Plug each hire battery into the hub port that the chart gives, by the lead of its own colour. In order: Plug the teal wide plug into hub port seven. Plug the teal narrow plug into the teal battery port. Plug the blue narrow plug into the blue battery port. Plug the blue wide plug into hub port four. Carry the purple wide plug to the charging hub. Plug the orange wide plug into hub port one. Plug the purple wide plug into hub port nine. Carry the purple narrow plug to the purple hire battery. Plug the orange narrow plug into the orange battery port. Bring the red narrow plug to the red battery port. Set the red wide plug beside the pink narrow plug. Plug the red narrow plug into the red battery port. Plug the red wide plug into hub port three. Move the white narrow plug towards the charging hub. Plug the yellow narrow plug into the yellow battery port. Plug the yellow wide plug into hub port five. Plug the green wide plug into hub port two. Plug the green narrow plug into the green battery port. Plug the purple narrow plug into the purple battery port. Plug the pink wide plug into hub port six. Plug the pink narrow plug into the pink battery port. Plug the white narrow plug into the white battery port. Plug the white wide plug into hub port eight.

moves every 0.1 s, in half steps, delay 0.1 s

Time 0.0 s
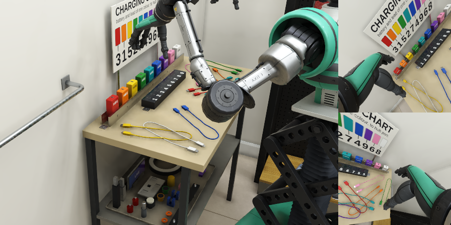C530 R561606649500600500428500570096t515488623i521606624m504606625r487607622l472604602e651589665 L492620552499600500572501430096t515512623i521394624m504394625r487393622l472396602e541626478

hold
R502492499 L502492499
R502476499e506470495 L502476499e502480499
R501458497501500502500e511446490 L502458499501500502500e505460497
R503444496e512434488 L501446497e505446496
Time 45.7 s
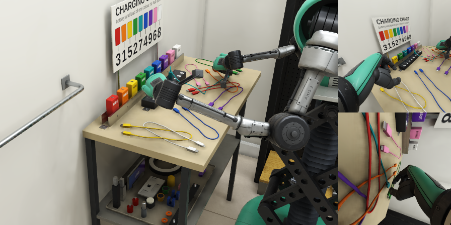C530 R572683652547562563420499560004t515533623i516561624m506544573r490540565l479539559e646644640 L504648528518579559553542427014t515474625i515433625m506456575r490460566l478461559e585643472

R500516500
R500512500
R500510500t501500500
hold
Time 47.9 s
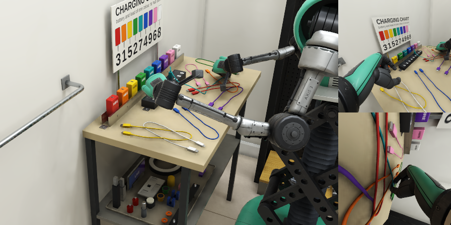C530 R572685652547562563420499560000t514538624i515559627m507544569r490540561l479541555e646644640 L504648528518579559553542427014t515474625i515433625m506456575r490460566l478461559e585643472

R500474500t503513496i503482494m500500497l500500498
R500470500m500500497r500501497l500501498
R501478502m500500497l500501498
Rt502515495
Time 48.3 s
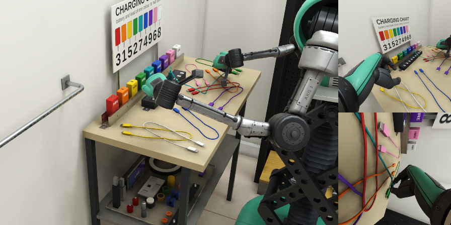C530 R572680652547562563420500560000t514536625i516558627m507544565r490541557l479541552e646643641 L504648528518579559553542427014t515474625i515433625m506456575r490460566l478461559e585643472

Rt502516495m500501498r499501499
hold
hold
R500486500498500501500r500502499
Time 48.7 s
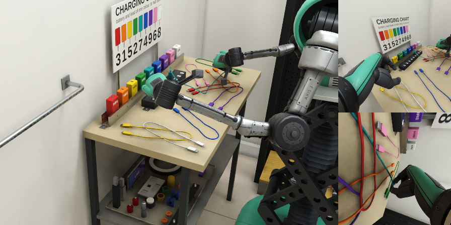C530 R572680652547562563420500560001t514536625i516558627m507545563r490541556l478542551e646643642 L504648528518579559553542427014t515474625i515433625m506456575r490460566l478461559e585643472

R499470498495500504500
R499452492491498509500
R499444483483498512500
R497450470479496516500
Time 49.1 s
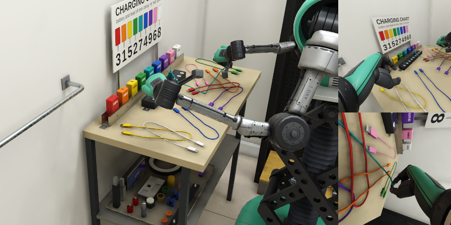C530 R571672651544567560420499559001t513536625i516558627m507545563r490543556l478542551e646642643 L504648528518579559553542427014t515474625i515433625m506456575r490460566l478461559e585643472

R493460459476496520500
R492468453472494521500
R490472450471494522500e510506493
R487474451471494522500
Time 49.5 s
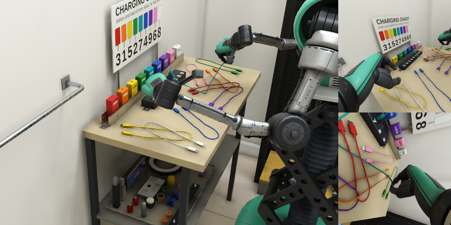C530 R569665642531583547417498556001t513536625i516558627m507545563r490543556l478542551e649643642 L504648528518579559553542427014t515474625i515433625m506456575r490460566l478461559e585643472

R479476454471496522500
R465476461471496522500
R452476467471494522500
R439476473471492522500
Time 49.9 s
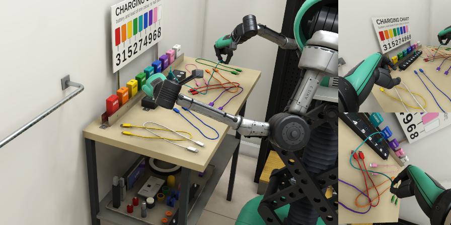C530 R563660632515595529416496554001t513536625i516558627m507545563r490543556l478542551e649645640 L504648528518579559553542427014t515474625i515433625m506456575r490460566l478461559e585643472

R430476477469494523500
R426476479469494523500t504519494i504480493
R426476479471492522500t504521492i504478491
R423480485472492520500t504524491i503475490
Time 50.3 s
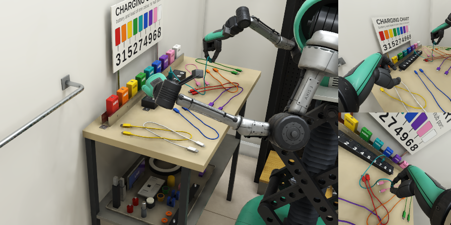C530 R548655626498600507414494551000t513537625i518558627m507545563r490543556l478542551e643646635 L504648528518579559553542427014t515474625i515433625m506456575r490460566l478461559e585643472

R416480490472494520500t505526489i501473488
R408482496473494519500t508528488i502471486e451490489
R402482501475494518500t510529487i502470485
R399484504477494517500t512528487
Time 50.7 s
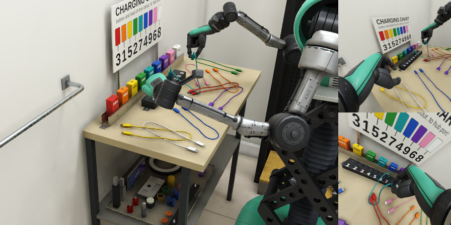C530 R529652623485598487412493548000t509538624i517557627m507545563r490543556l478542551e634645632 L504648528518579559553542427014t515474625i515433625m506456575r490460566l478461559e585643472

R397484505476494515500i505470486e441466509
R397484505476494515500e440458518
R398484507477494517500e443450524
R404490506479494516500t512529487e447446524
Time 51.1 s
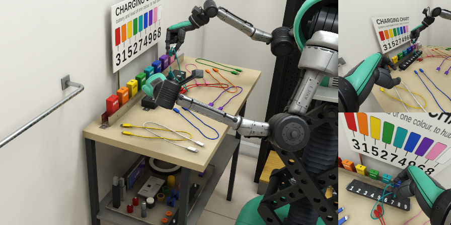C530 R507648623476592469411492545000t510537624i516558627m507545563r490543556l478542551e621638632 L504648528518579559553542427014t515474625i515433625m506456575r490460566l478461559e585643472

R414496508480496514500e452446520
R435512507483498512500e466462513
R459528506489498509500e483476510
R481544506494500505500e498490510
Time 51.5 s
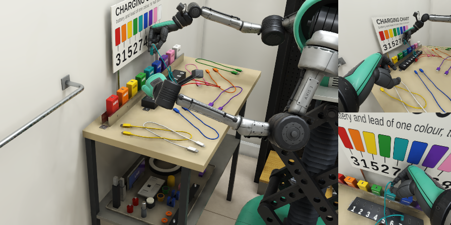C530 R490648624469584456410490543000t515536625i516558627m507545562r490543556l478542551e610628636 L503648528518579559553542427014t515474625i515433625m506456575r490460566l478461559e585643472

R495546504495500504500e504502505
R501540502t504527489i505474489
R501526502t502519493i503482493
R500512500t501516495i502485495
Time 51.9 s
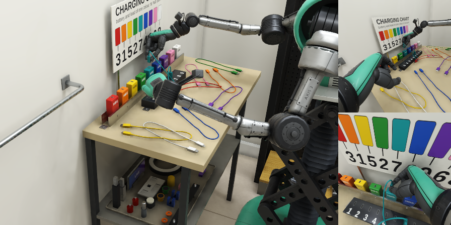C530 R488657624468582453410489543000t518536625i516558627m507545563r490543556l478542551e610627637 L504648528518579559553542427014t515474625i515433625m506456575r490460566l478461559e585643472

hold
hold
R500498500498500501500
hold
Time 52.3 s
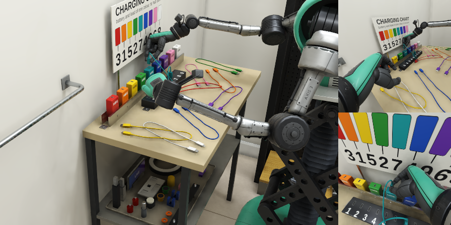C530 R488658624468582453410489543001t517536625i515559627m507545563r490543556l478542551e611628637 L504648528518579559553542427014t515474625i515433625m506456575r490460566l478461559e585643472

R501500502500500500500
hold
hold
Rt501516494i503483494
hold
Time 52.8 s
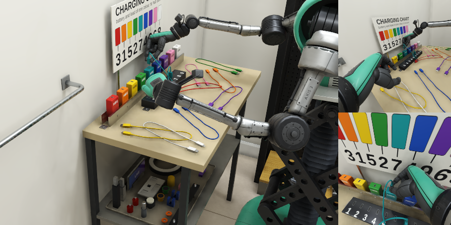C530 R488658624467582453410489543001t517536625i515559627m507545563r490543556l478542551e611628637 L504648528518579559553542427014t515474625i515433625m506456575r490460566l478461559e585643472

R502500499
R502510499498494501500
R503518501497490503500
R502516504t501516495
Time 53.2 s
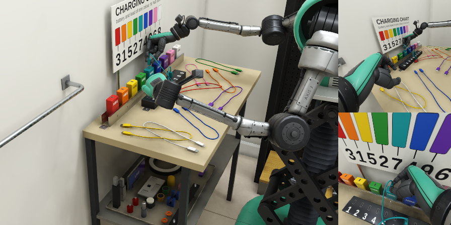C530 R489659624468582452409489541001t516536625i516558627m507545563r490543556l478542551e611628637 L504648528518579559553542427014t515474625i515433625m506456575r490460566l478461559e585643472

R501512502498496501500
R500510500500496500500
R499510498500494500500
R500512500500494500500t501519493i503481493
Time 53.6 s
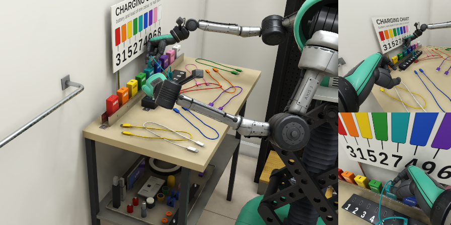C530 R489661625469581450408488537001t516536625i516558627m507545563r490543556l478542551e611628636 L504648528518579559553542427014t515474625i515433625m506456575r490460566l478461559e585643472

R501514502500494500500t501522492i504478492
R501514502t501524490i504476490
R501514497501498497500t502526489i503473488
Rt502529487i499471486
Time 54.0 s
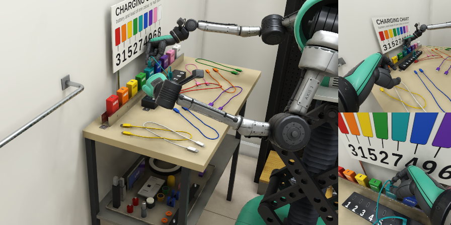C530 R489662625470580449407488534000t516537625i521558627m507545563r490543556l478542551e610627636 L504648528518579559553542427014t515474625i515433625m506456575r490460566l478461559e585643472

Rt503529487i502469485
R500514500
hold
hold
